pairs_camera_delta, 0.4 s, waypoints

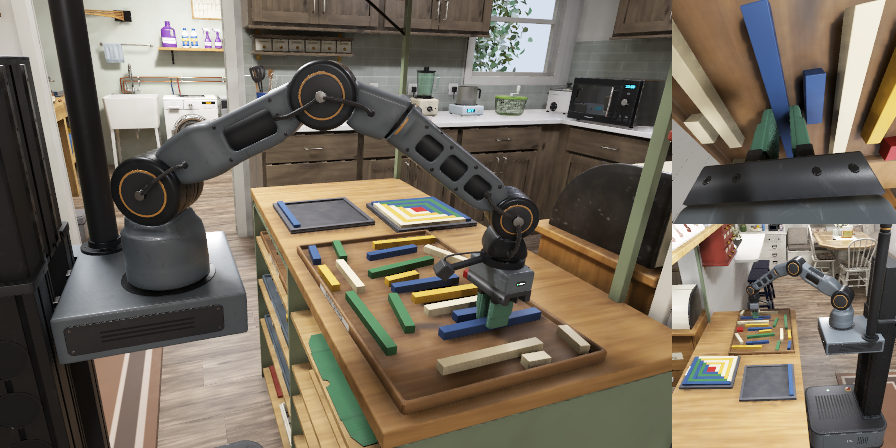R 269 158 747, -2 94 35, -34 -34 88, 17. Base. Camera 435, 2 -94 -35

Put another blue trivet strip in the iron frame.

position x=-2 y=-20 z=-3 grip=-17 | base forward=+0 left=+0 turn_left=+0.0
